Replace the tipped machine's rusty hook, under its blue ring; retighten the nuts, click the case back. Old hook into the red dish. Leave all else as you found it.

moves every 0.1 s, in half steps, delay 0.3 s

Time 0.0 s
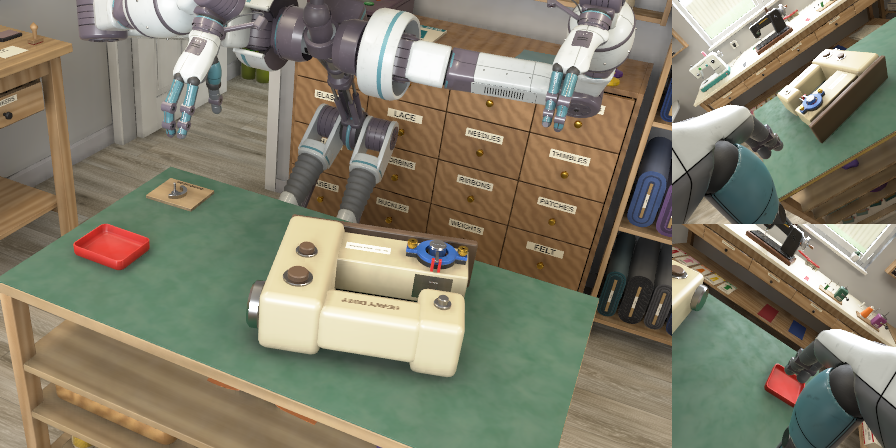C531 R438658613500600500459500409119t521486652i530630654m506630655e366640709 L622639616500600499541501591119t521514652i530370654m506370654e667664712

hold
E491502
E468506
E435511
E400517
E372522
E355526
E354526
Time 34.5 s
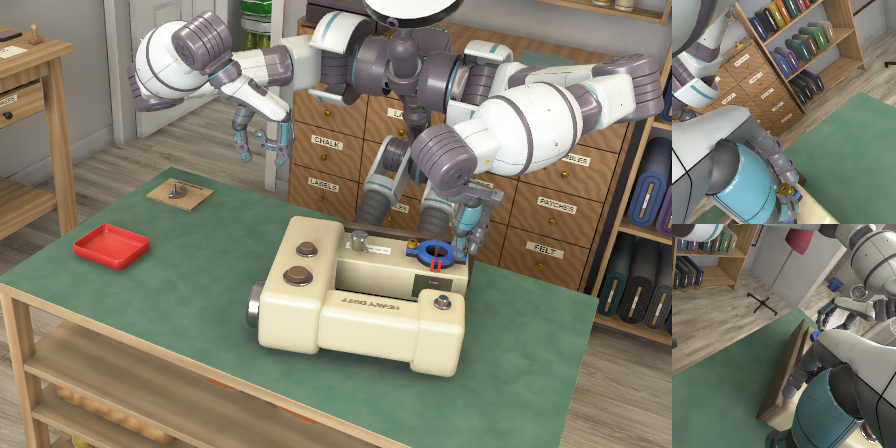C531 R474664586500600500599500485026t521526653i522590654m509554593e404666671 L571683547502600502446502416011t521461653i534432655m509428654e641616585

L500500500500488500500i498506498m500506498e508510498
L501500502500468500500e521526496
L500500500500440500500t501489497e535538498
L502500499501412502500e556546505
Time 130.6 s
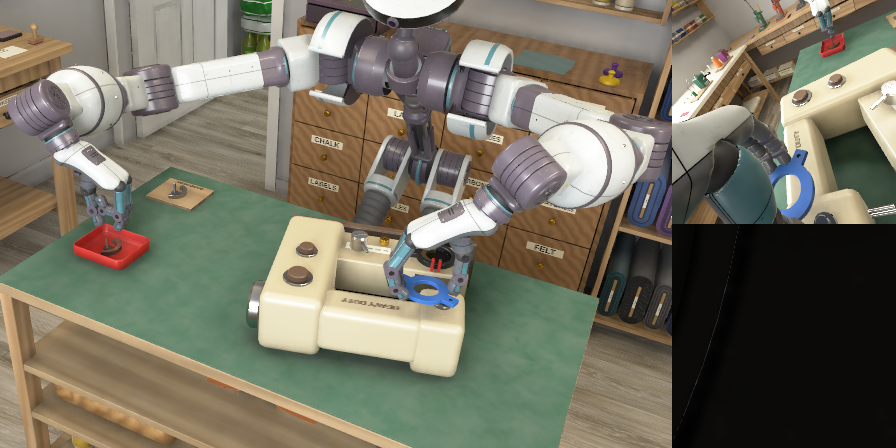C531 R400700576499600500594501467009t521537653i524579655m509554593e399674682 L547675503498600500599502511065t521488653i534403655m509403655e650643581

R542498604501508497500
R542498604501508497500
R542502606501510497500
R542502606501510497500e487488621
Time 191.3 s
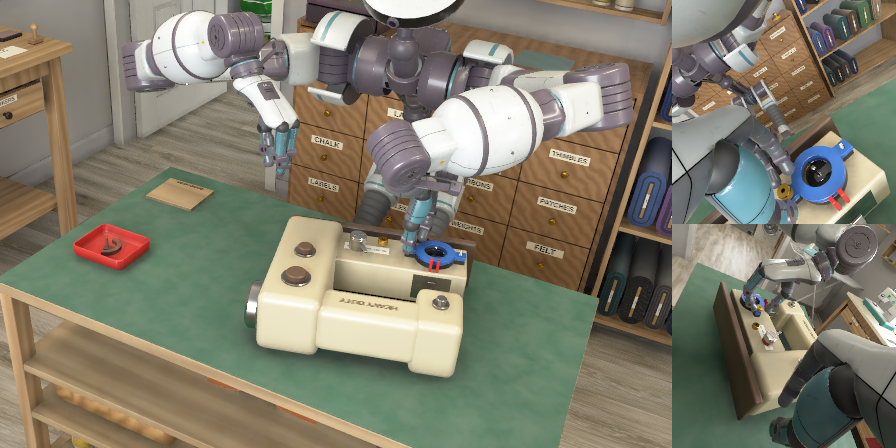C531 R480666584500600500562500421005t522540653i524577655m509554593e398660683 L547682550501600501473502404028t520467653i534416654m509422654e628619580

L504498500502390504500t501499500e616566531
L503498501500390504500i500501500
L501496502500390504500
L499496503499394503500
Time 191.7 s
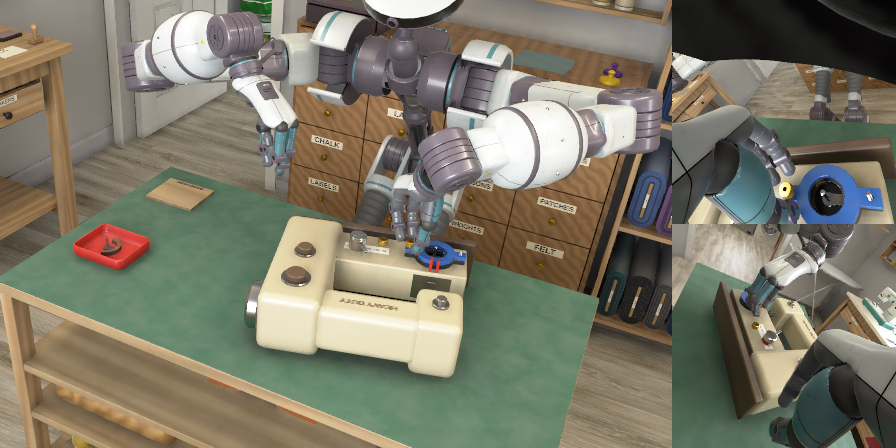C531 R479666584500600500561500421005t522540653i524577655m509554593e398660684 L547682550501600501544500410027t521466654i534418654m509419654e647631582

L499496503500400504500e582496555
L499498503498418505500e562504543
L501500502498440505500e546520528
L500500500499464503500
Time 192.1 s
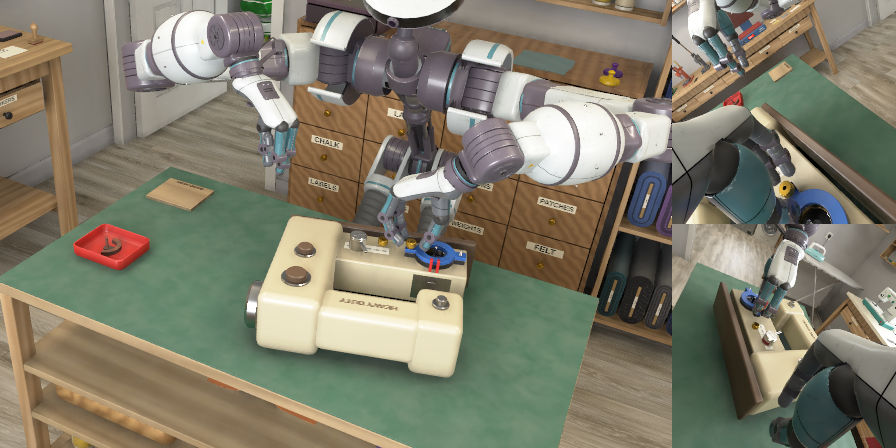C531 R479666584500600500561500421005t522540653i524577655m509554593e398660684 L547682550500600501593500464026t521465653i534419654m509419654e667636591

L500500500501482502500e511520504
L498500501
hold
hold
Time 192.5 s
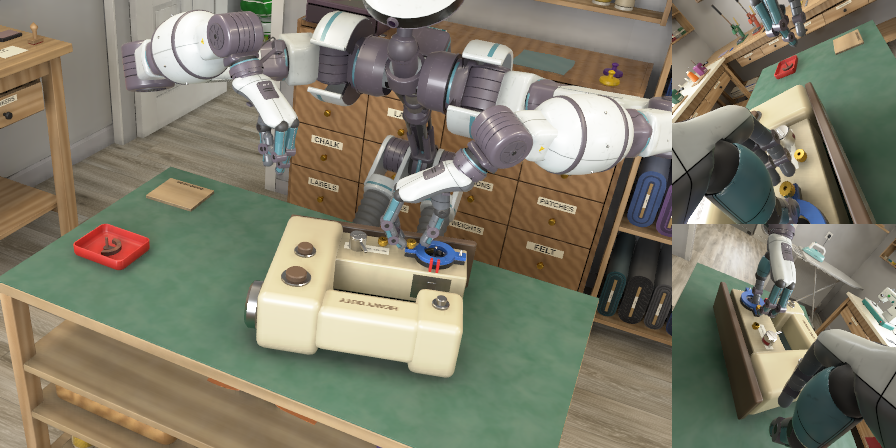C531 R479666584500600500561500421005t522540653i524577655m509554593e398660684 L547682550498600500600502507026t521465653i534419654m509419654e675638596

hold
hold
hold
L500502500
hold
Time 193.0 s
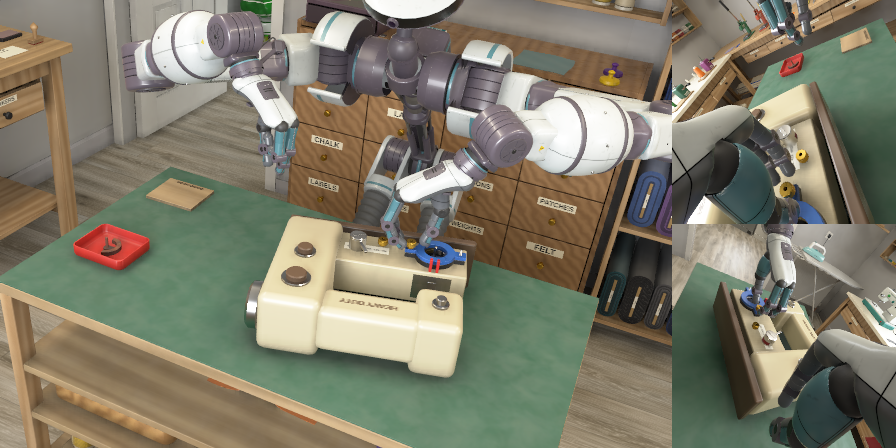C531 R479666584500600500561500421005t522540653i524577655m509554593e398660684 L547682550498600500599502510026t521465653i534419654m509419654e676640596

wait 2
L500502500t500496500i500503500m500503500
L497504499t500494500i500505500m500504500
Lm500504500
Lt500495500i500505500m500504500
Lt500495500i500505500m500504500
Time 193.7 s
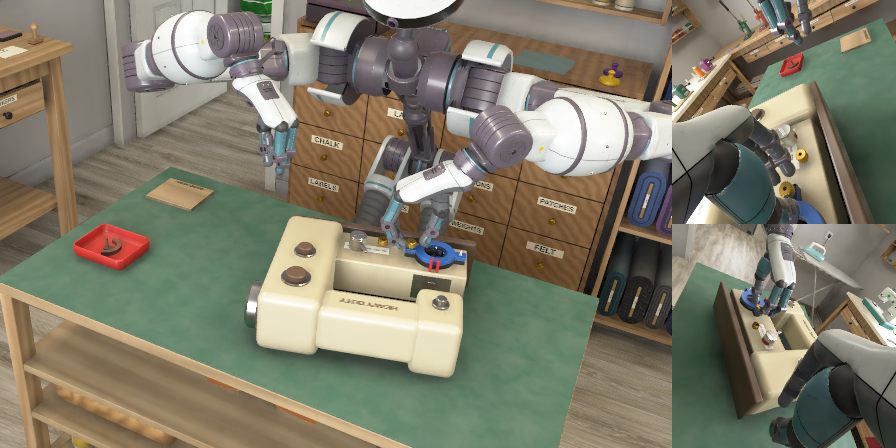C531 R479666584500600500561500421005t522540653i524577655m509554593e398660684 L547682550498600500599502510025t521465653i534420655m509419654e676640596

Lt500500499i500505500m500505500
L500502500i500505500m500505500
Li500501500m500505500
Lt500495499i499501499m500500499
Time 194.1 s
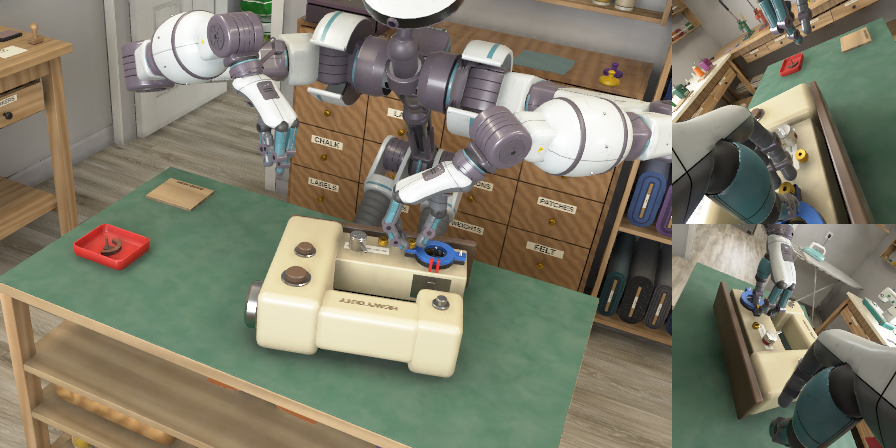C531 R479666584500600500561500421005t522540653i524577655m509554593e398660684 L547682550498600500599502510014t521460654i534426655m509425654e676640596

L500500500500502500500t501488497i499504498m500502498
L500500500500518500500t501485497i499505498m500503498
L500500500500538500500
L500500500500564500500i499506498m499505498e466510472
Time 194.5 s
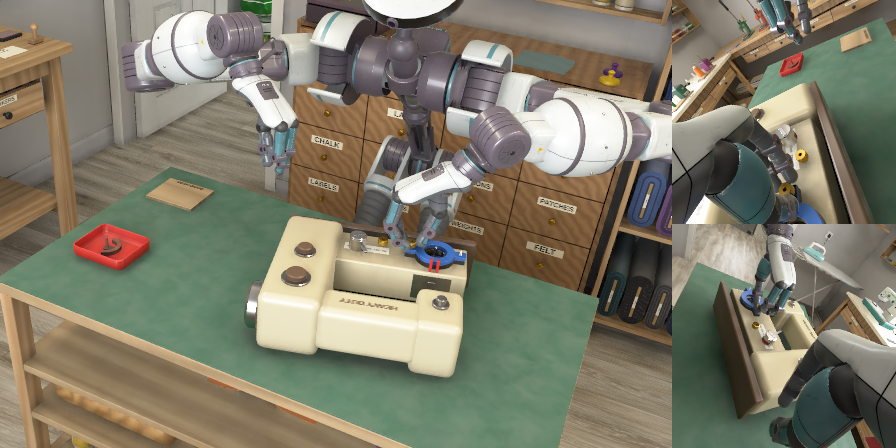C531 R479666584500600500561500421005t522540653i524577655m509554593e398660684 L546682550498600500600502510011t521460653i534429654m509428654e676640596

L499500498500582500500t501487496i498506498m499506497
L497500499500592500500t500487496i498507498m499507497e428508451
L497500499502596499500t499486495i498508497m500507497
L498500501502596499500m500505498e407500448
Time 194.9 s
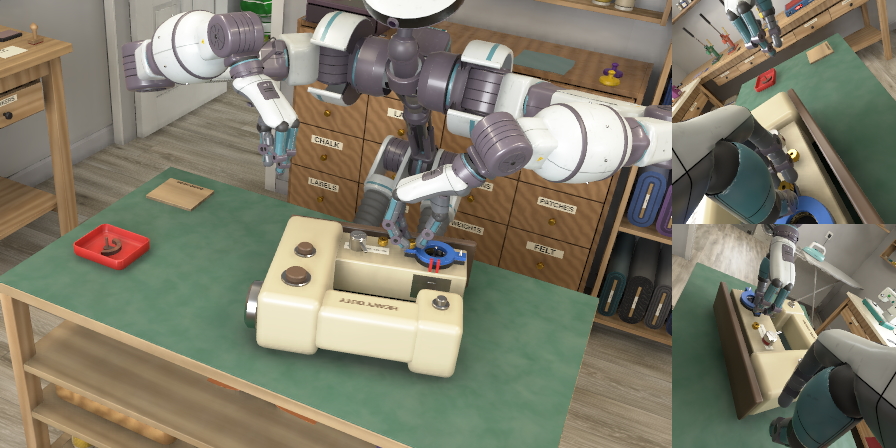C531 R479666584500600500561500421005t522540653i524577655m509554593e398660684 L547682550498600500598502479007t523456653i534429654m509428654e672641593

L498500501502594499500t496486495i498510496
L498500501501578497500i498510497m501503499e422494465
L499500503501558497500t496487495i498508497
L502498504501534497500
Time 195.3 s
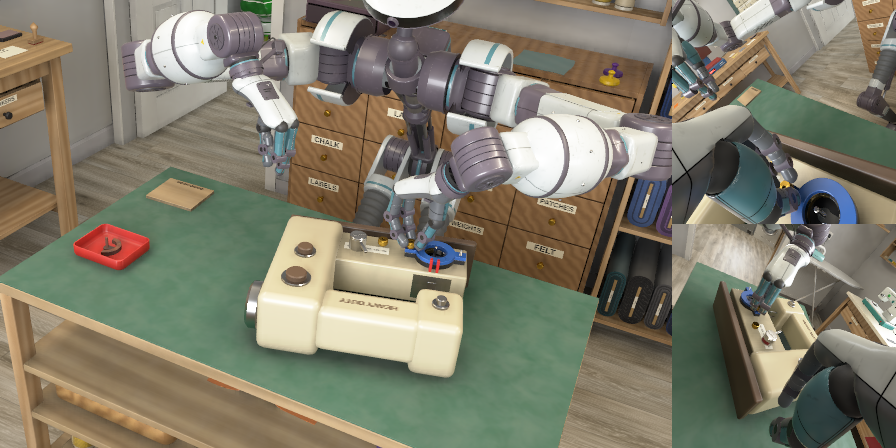C531 R479666584500600500561500421005t522540653i524577655m509554593e398660684 L547683550498600501565502424004t527455652i534428654m508432653e658643584

hold
hold
hold
hold
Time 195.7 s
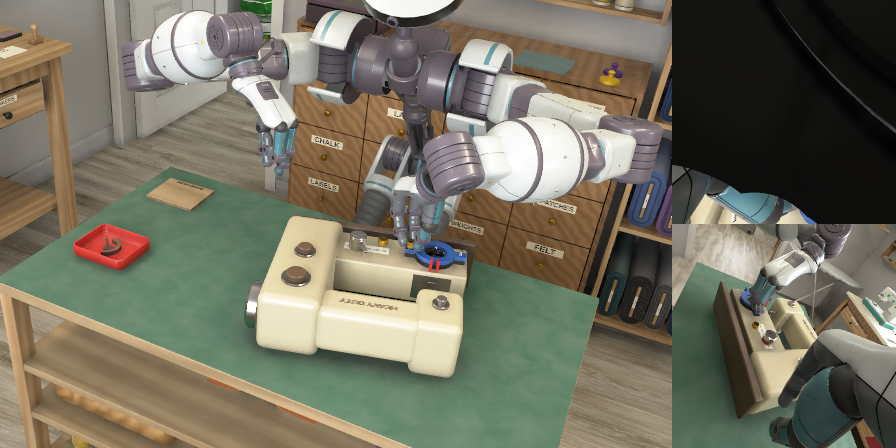C531 R479666584500600500561500421005t522540653i524577655m509554593e398660684 L546683550499600502536503407003t530454652i534428654m508434652e646643579

Lt496493498i499505498m500500499
Lt500499500i500500501m500499500
Lt500501500i500499500
hold
Lt499501499i500499499m500498500
Lt499501500i500499500m500497501
Lt498505500i500494500m501492501
Lt494511501i499491500m501483502
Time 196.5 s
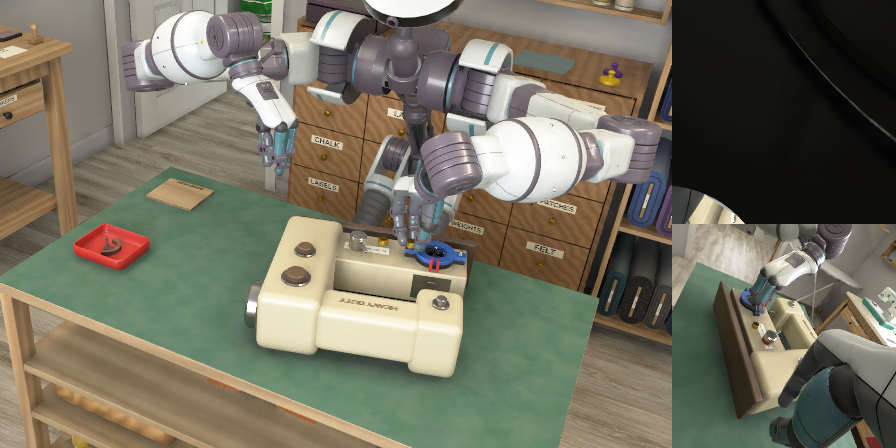C531 R479666584500600500561500421005t522540653i524577655m509554593e398660684 L546683550499600502536502407006t531456652i534426655m508434652e645643578

Lt492511501m502480503
Lt494506501i500496500m501487502
Lt496501500m500498501
Li500501500m500503500
L498492501i500501500m500504500
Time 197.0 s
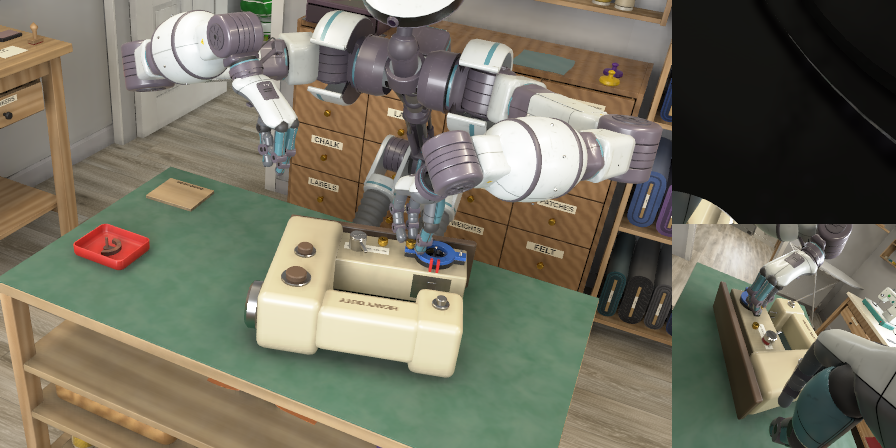C531 R479666584500600500561500421005t522540653i524577655m509554593e398660684 L547682550499600502535502407027t526465653i533418654m509418654e645643579

L500478500t499499500
L498470501500490500500
L496472502500472500500e524488512
L494480505500446500500e550486524
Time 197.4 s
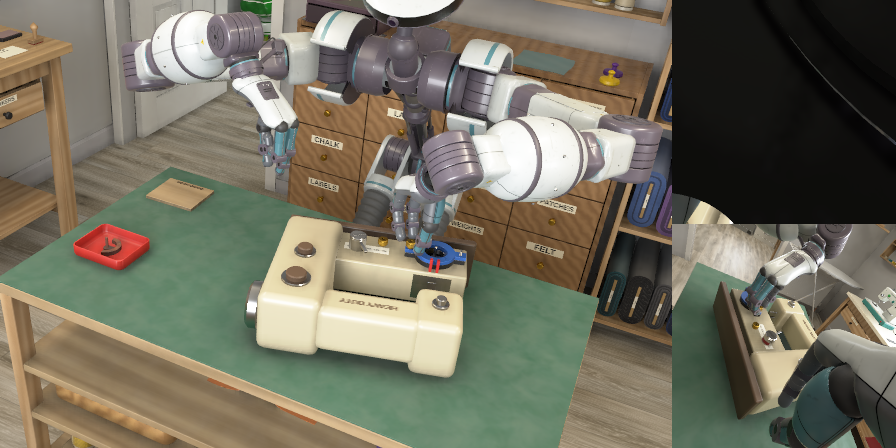C531 R479666584500600500561500421005t522540653i524577655m509554593e398660684 L547682550499600502535502406029t522467653i533418654m509417654e645643579

L490484507498420501500e573490535
L488488511498402501500e587492544
L487488513498394501500e593492552
L485492514499398503500e582486551
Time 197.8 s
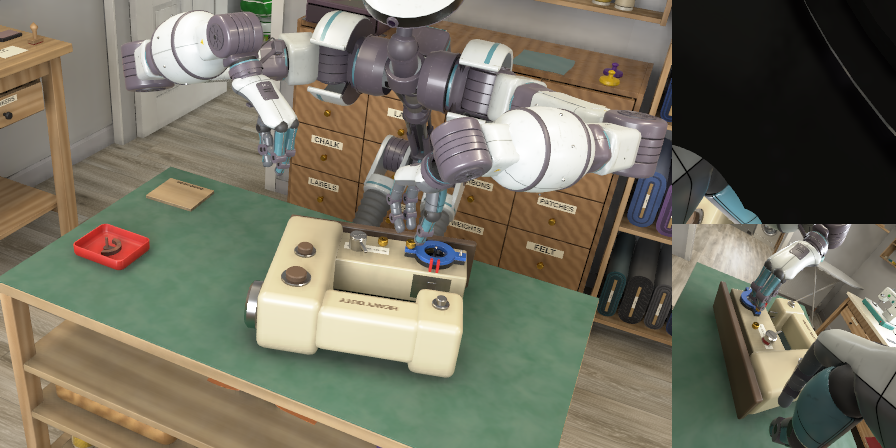C531 R479666584500600500561500421005t522540653i524577655m509554593e398660684 L546677550499600502552502414028t521466653i534418654m509418654e649640581

L483496515499406503500e568486546
L482498513497412504500e555480542
L484500513497416504500e543476537
L486500512497420504500e529468530
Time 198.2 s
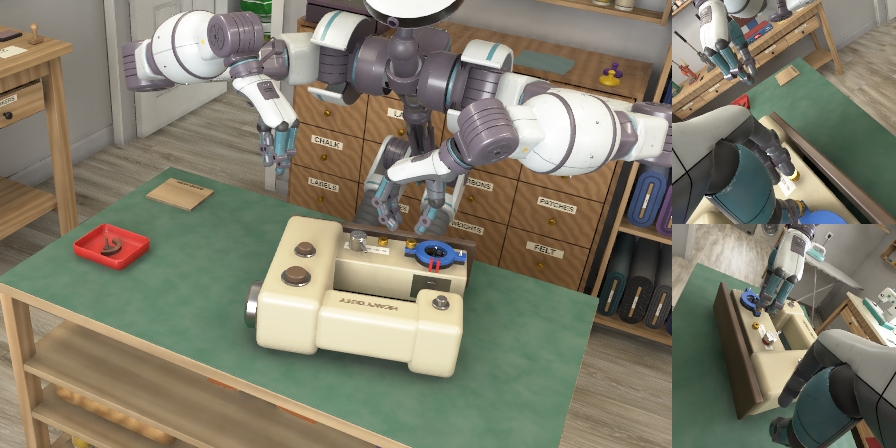C531 R479666584500600500561500421005t522540653i524577655m509554593e398660684 L543675553500600501594500467028t521466653i534418654m509418654e665638589

L487500513497424504500e514474520
L486502512496426502500e501498502
L486504512498426501500e488518486
L485506510498422501500e471532470
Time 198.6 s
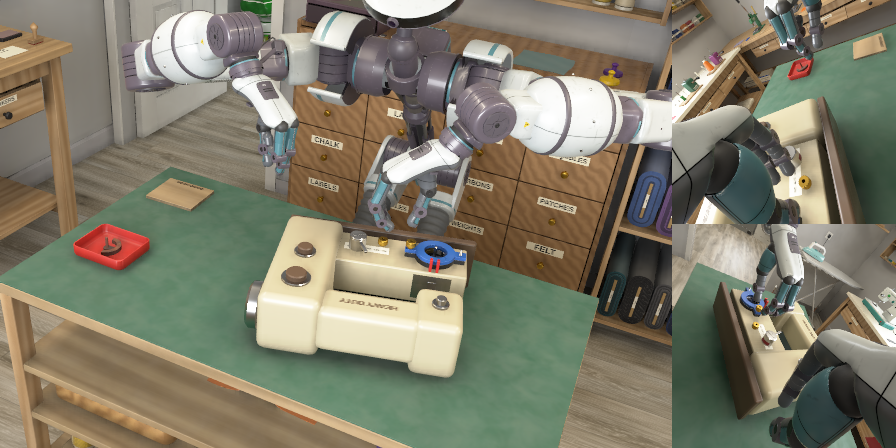C531 R479666584500600500561500421005t522540653i524577655m509554593e398660684 L540675555499600500597501524028t521466653i534418654m509418654e673632596

L485510510497416499500e451538455
L485512510497412499500e435542446
L488514508497418499500e428522451
L489516505497430499500
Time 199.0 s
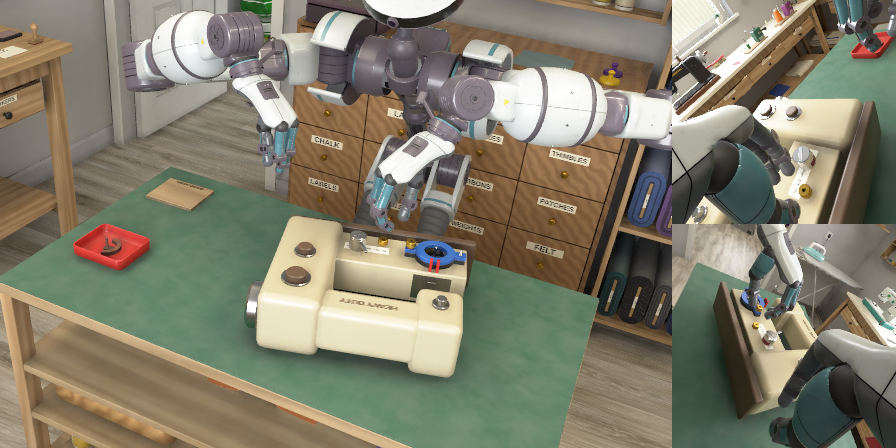C531 R479666584500600500561500421005t522540653i524577655m509554593e398660684 L538675557499600500572501569028t521466653i534418654m509418654e671634594

L495520503498454496500
L496522502498478496500
L501518502
L501512502
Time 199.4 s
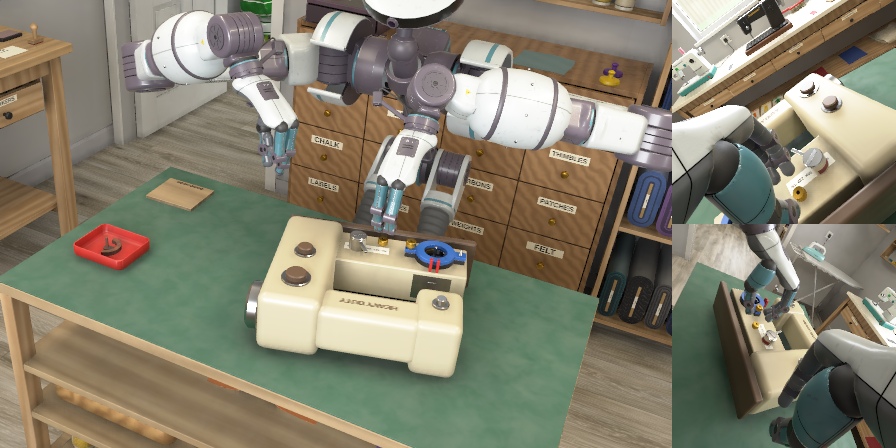C531 R479666584500600500561500421005t522540653i524577655m509554593e398660684 L535678559498600499525502597028t521466653i534418654m509418655e659639585

hold
L500502500
hold
hold
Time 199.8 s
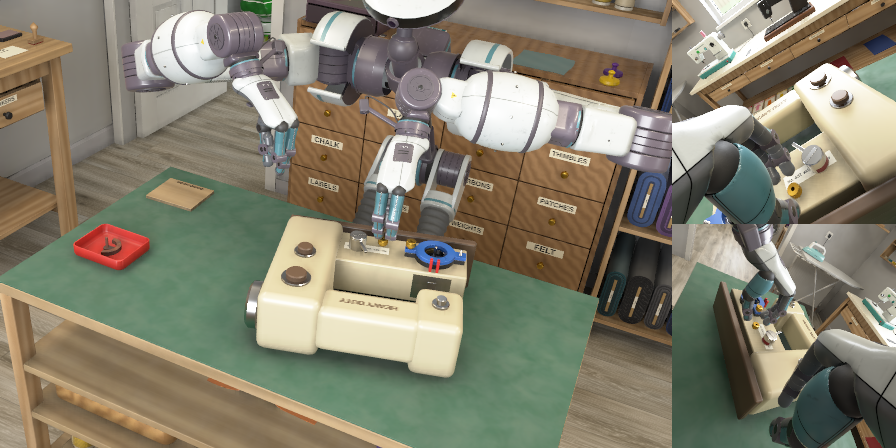C531 R479666584500600500561500421005t522540653i524577655m509554593e398660684 L535682559500600498515502599028t521466653i534418654m509418654e655639583

hold
L496510493
L492522488
L492528488
L497524495
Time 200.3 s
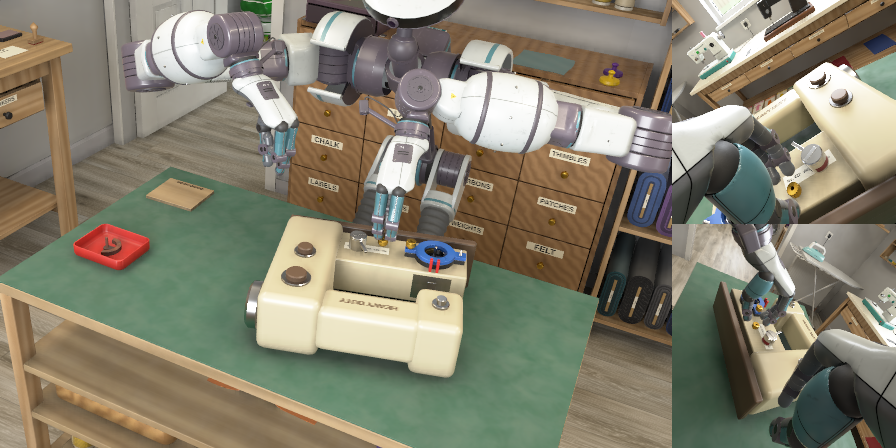C531 R479666584500600500561500421005t522540653i524577655m509554593e398660684 L535682559500600498516502599028t521466653i534418654m509418655e655639583

L500514500
hold
hold
hold
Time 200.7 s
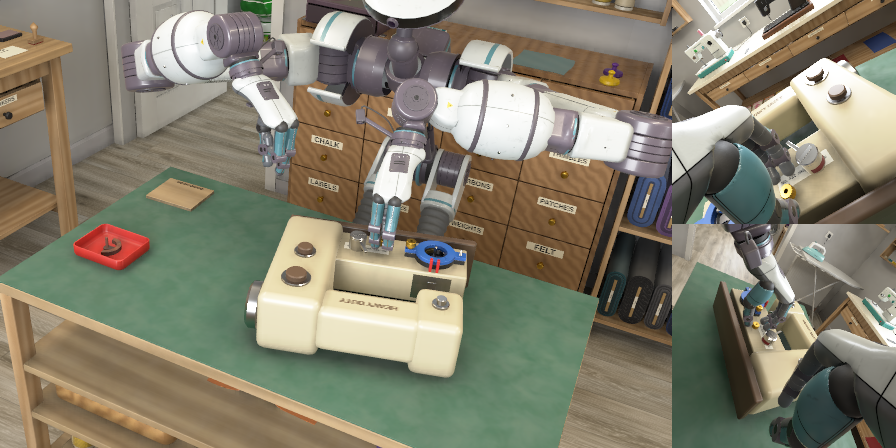C531 R479666584500600500561500421005t522540653i524577655m509554593e398660684 L534686557500600498515502599028t521466653i534418654m509418655e654642582

Lt500501500
Lt500498500i500503500m500504500
Lt500496500i500504500m500505500
Li500504500m500505500
Lt500495500i500504500m500505500
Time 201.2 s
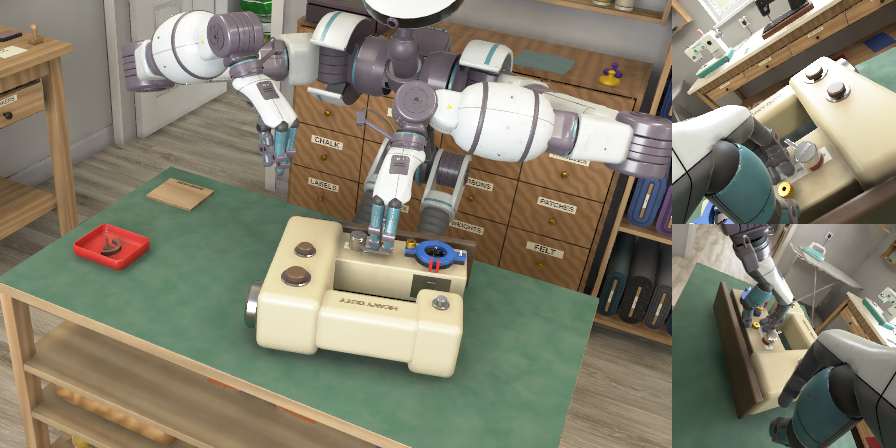C531 R479666584500600500561500421005t522540653i524577655m509554593e398660684 L534687557500600498516502599028t521466653i534418654m509418655e654642582

Lt500495500i500504500m500505500
Lt500494500i500505500m500505500
Lt500493500i500505500m500505500
Lt500492499i500505500m500505500
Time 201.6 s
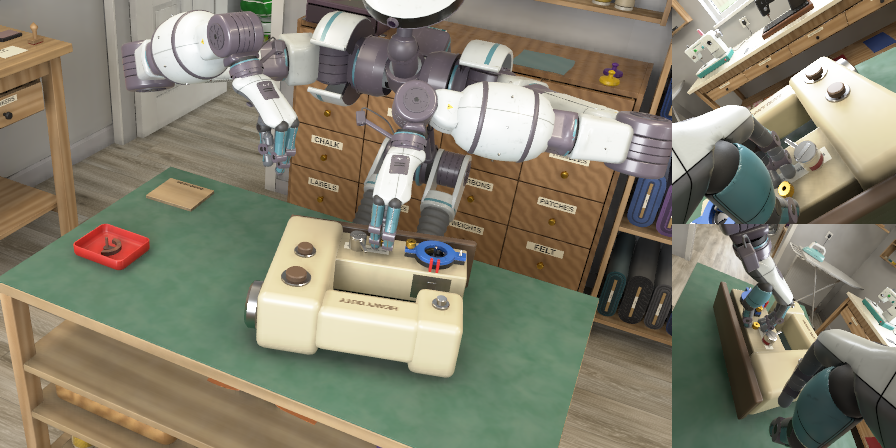C531 R479666584500600500561500421005t522540653i524577655m509554593e398660684 L534687558500600498516502599021t521464653i534423654m509424655e654642582

Lt500491499i500505500m500506500
Lt500494499i500505500m500506500
Li500505500m500501500
Lt501492498i500501500m500502499
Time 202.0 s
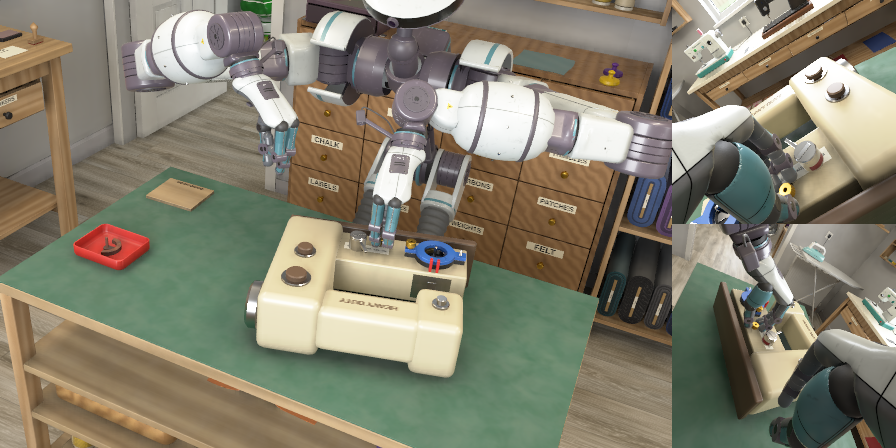C531 R479666585500600500561500421005t522540653i524577655m509554593e398660684 L534687558500600498516502599013t521463655i534429655m509430655e654642582

Lt501487497i499502499m499503498
hold
hold
hold
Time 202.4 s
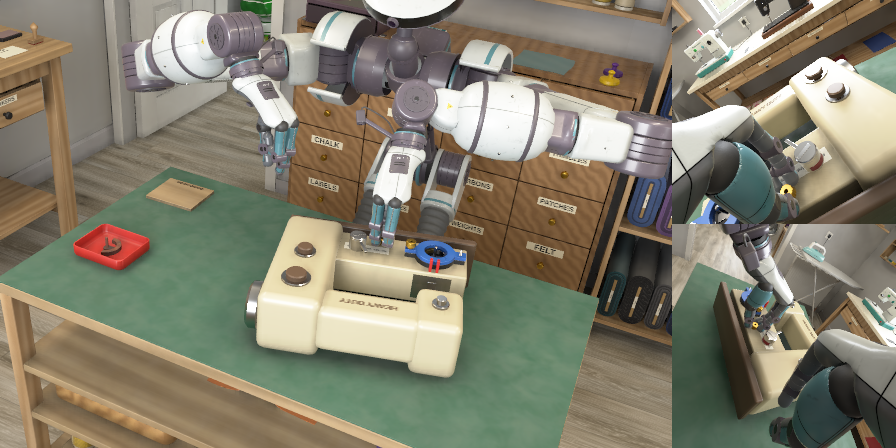C531 R479666584500600500561500421005t522540653i524577655m509554593e398660684 L534687558500600498516502599010t521463655i534432655m509433655e654642582

L500488496
L502472495500496500500e499480503
L506460495498484501500
L516460496498468501500i499505498m500505498
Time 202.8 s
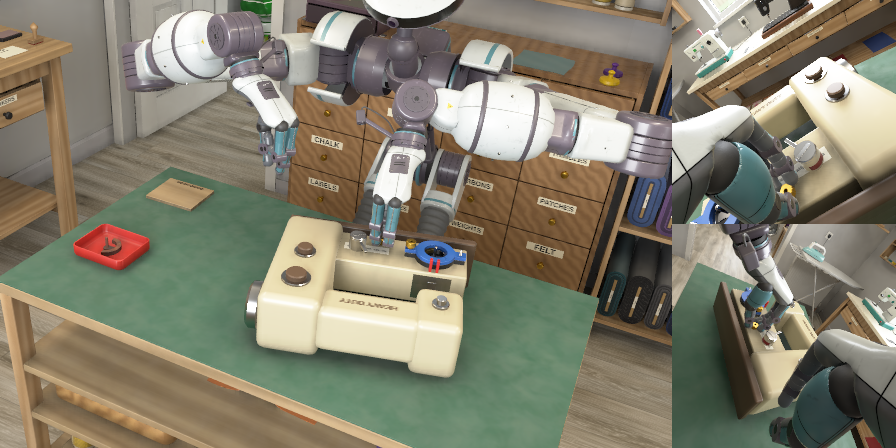C531 R479666585500600500561500421005t522540653i524577655m509554593e398660684 L534687558500600498516502599009t521461655i533432655m509433655e654642582

L532468493500442500500t500489497
L548474485501418497500t500488496i499506497m500506497e462452495
L559484479501402497500t501487496e457436499
L565486478498398496500e461424506
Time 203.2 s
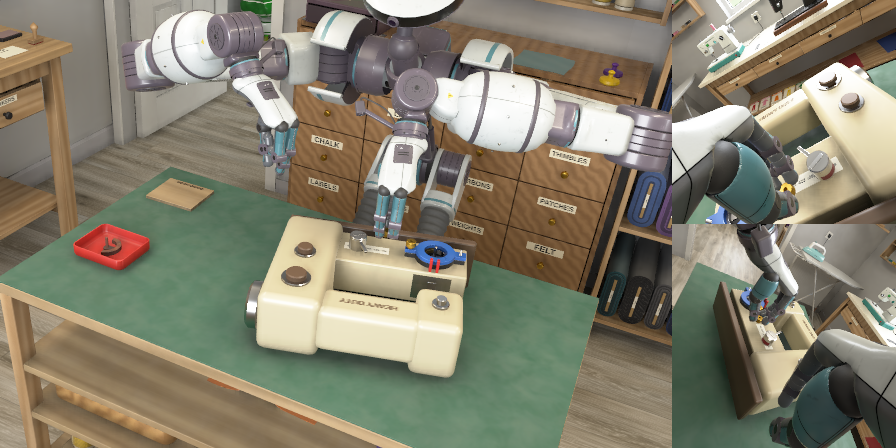C531 R479666584500600500561500421005t522540653i524577655m509554593e398660684 L536680557499600498505502600008t521459654i534431655m509432655e653638583

L569492481500396496500e465412515
L569494481500398496500e464394527
L570498478500396496500e465392533
L571498477500394496500e467406532
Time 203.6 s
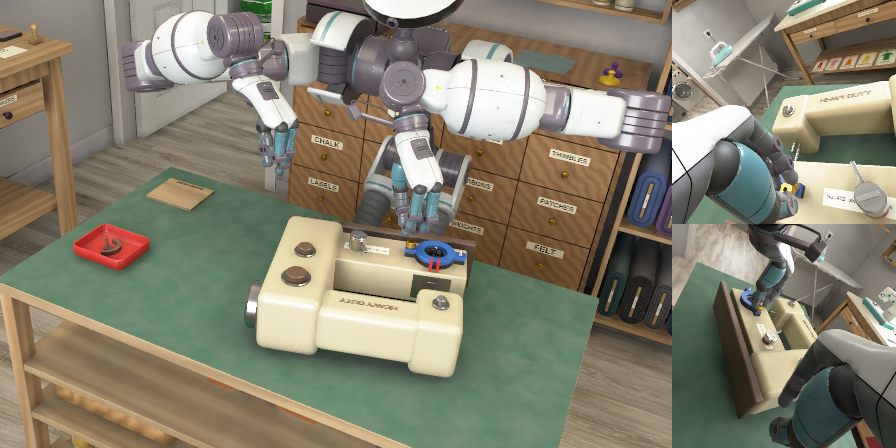C531 R479666584500600500561500421005t522540653i524577655m509554593e398660684 L546677553500600499447501585007t521459654i534431654m509432655e646628583

L568500479501400497500e475432526
L560502481501414497500e482456518
L542508486501442497500e490482507
L527516491501468497500e497500499
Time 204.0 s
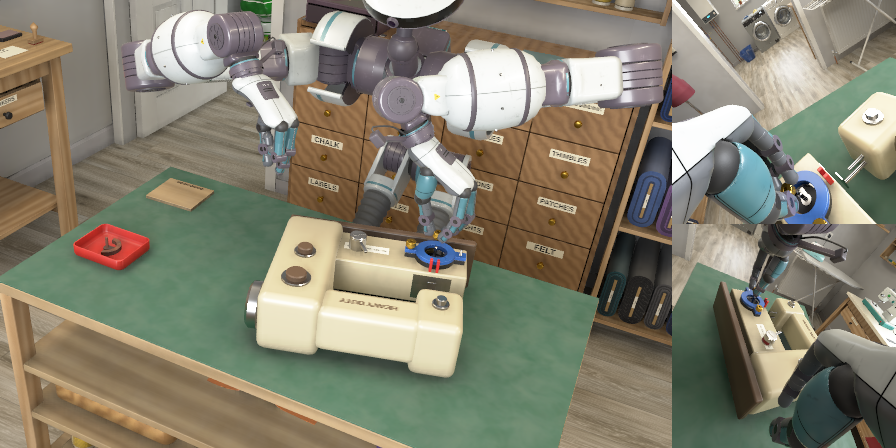C531 R479666584500600500561500421005t522540653i524577655m509554593e398660684 L560676549501600499404501529007t521459654i534431654m509432655e641609588

L513516498
L506510499499496498500
hold
hold
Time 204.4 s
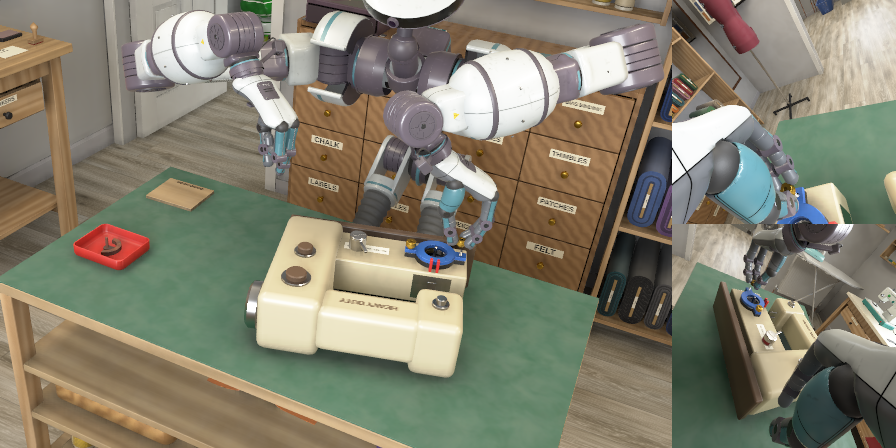C531 R479666584500600500561500421005t522540653i524577655m509554593e398660684 L569678547502600500401502486007t521459654i534431654m509432655e639604590

L499502503
L497504504
L497506504
L498508501
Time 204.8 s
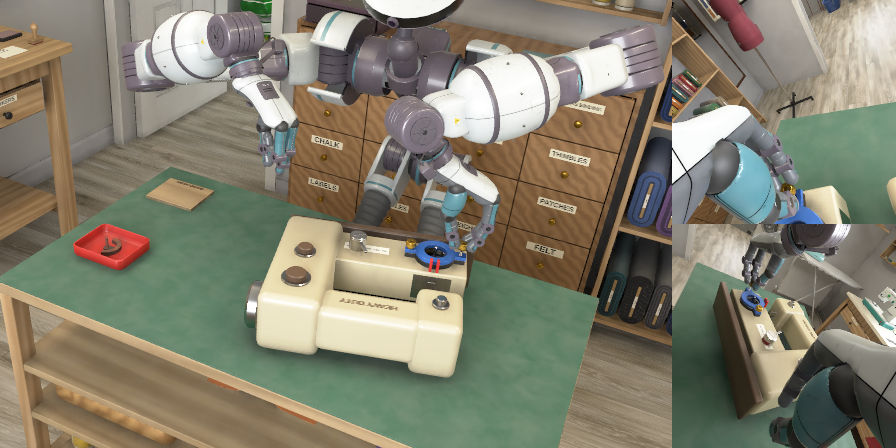C531 R479666584500600500561500421005t522540653i524577655m509554593e398660684 L570679547502600500401502484007t521459654i534431654m509432655e639604590

L500508500
L502510499
L500510500
L500508500
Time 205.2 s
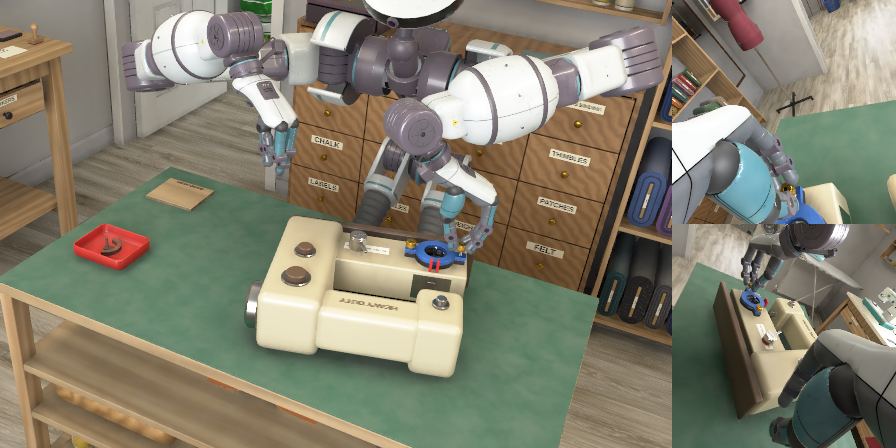C531 R479666584500600500561500421005t522540653i524577655m509554593e398660684 L570681547502600500401502484007t521459654i534431654m509432655e639605590

L500504500
hold
hold
L500502500500522500500t501483495i498508497m499508496
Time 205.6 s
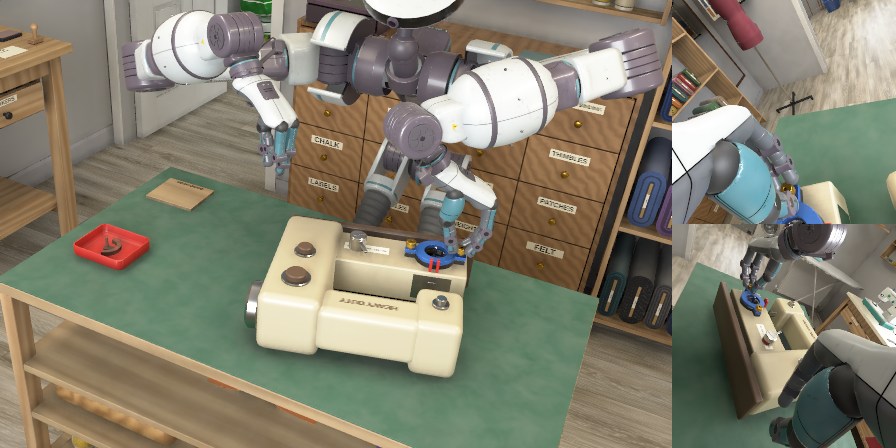C531 R479666584500600500561500421005t522540653i524577655m509554593e398660684 L570682547502600500401502484007t521459654i534431654m509432655e639605589

L500502500500546500500
L500502500500576500500e551522508
L498502501501598502500t501482495e577550506
L501502502501610502500e598568511
L501502502499612503500e608580519
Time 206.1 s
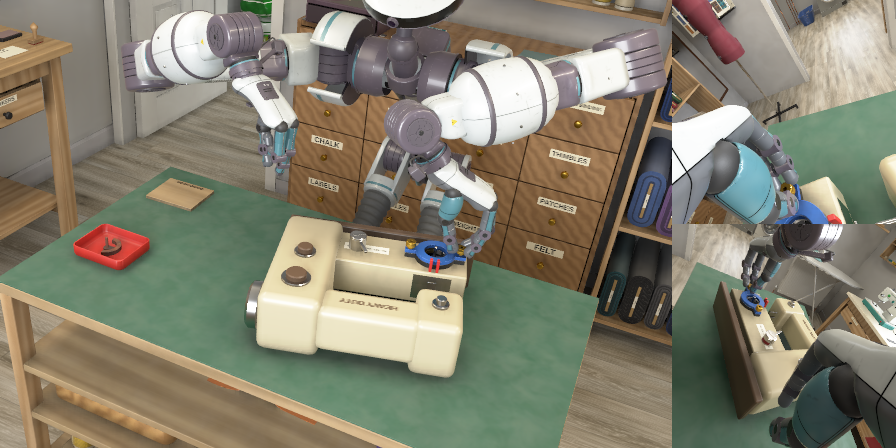C531 R479666584500600500561500421005t522540653i524577655m509554593e398660684 L570682547503600500400503504007t521459654i534431654m509433654e641606590

L501502502499614503500e617592528
L500502500499614503500e620612534
L500502500499612503500
L500502500499612503500t500484495i498510497m499509496
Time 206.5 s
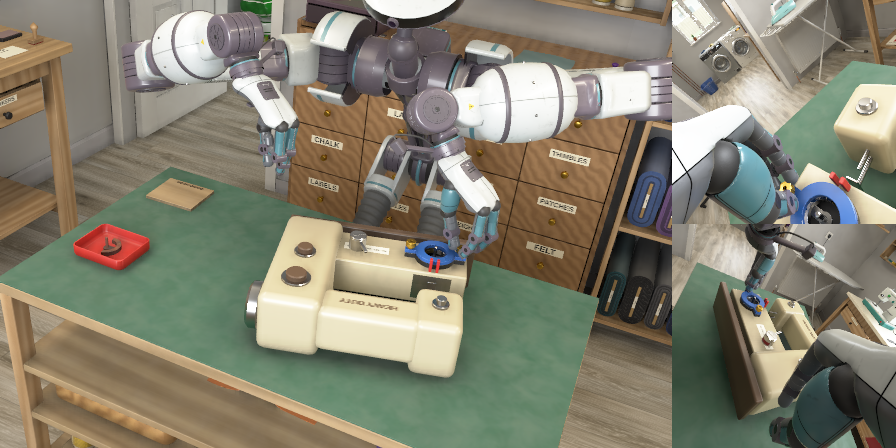C531 R479666584500600500561500421005t522540653i524577655m509554593e398660684 L570682547502600499430502571006t522458654i534431654m509432655e658617592

L501502502500608504500
L501502502500602504500e583556563
L500502500500594504500
L500502500502588504500
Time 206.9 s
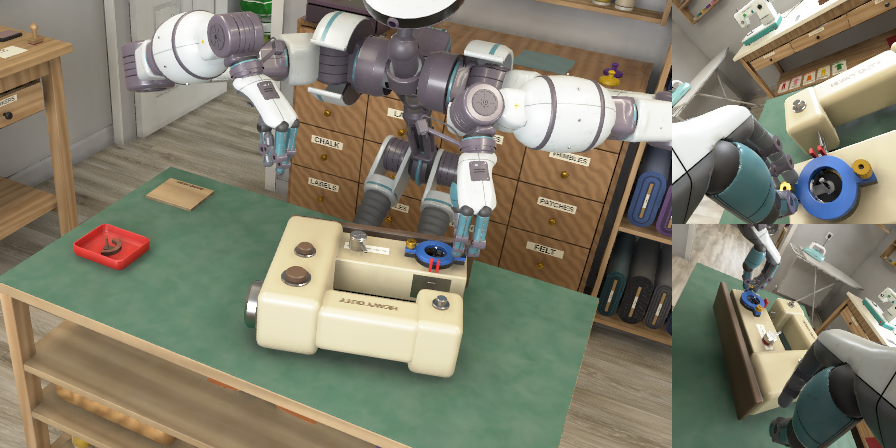C531 R479666584500600500561500421005t522540653i524577655m509554593e398660684 L570682547502600498500502600006t521458654i534431655m508432655e679635600

L500502500502586504500
L500502500502584504500
L500502500502584504500
L500502500504584503500
